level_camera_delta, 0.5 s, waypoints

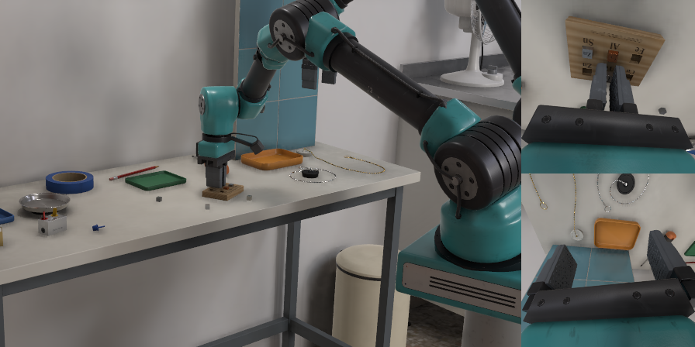R 165 380 2214, 0 100 0, -53 0 -85, 94. L -85 593 1995, 0 100 0, -41 0 -91, 9. Camera 622, 1 27 96, 100 -4 0

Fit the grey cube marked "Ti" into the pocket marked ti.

L500501500500500500515
